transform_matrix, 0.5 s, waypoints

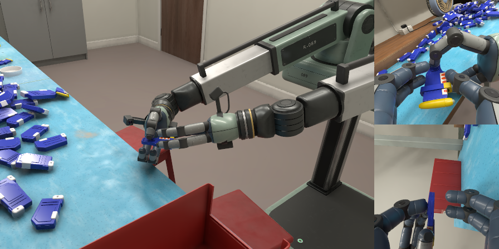R 783 -160 80, 69 71 10, 15 -1 -99, 22, tips 0 -20 130, 12 19 131, -12 19 131. L 749 -146 97, 74 -64 -23, -67 -64 -37, 24, tips 0 21 145, 12 -18 146, -12 -23 147. Camera 1085 314 434, -57 -67 -48, -77 63 4
right matrix: 0.703 0.154 0.694 0.783 -0.701 -0.008 0.713 -0.160 0.116 -0.988 0.103 0.080; gripper: 0.022; thumb: 0.000 -0.020 0.130; index: 0.012 0.019 0.131; middle: -0.012 0.019 0.131
left matrix: -0.091 -0.672 0.735 0.749 -0.430 -0.640 -0.637 -0.146 0.898 -0.374 -0.231 0.097; gripper: 0.024; thumb: 0.000 0.021 0.145; index: 0.012 -0.018 0.146; middle: -0.012 -0.023 0.147

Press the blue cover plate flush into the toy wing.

right matrix: 0.703 0.153 0.694 0.785 -0.701 -0.008 0.713 -0.162 0.115 -0.988 0.102 0.080; gripper: 0.023; index: 0.012 0.019 0.130; middle: -0.012 0.020 0.131
left matrix: -0.091 -0.672 0.735 0.749 -0.430 -0.640 -0.637 -0.146 0.898 -0.374 -0.230 0.097; gripper: 0.010; thumb: 0.000 0.017 0.144; index: 0.012 -0.019 0.146; middle: -0.012 -0.017 0.145
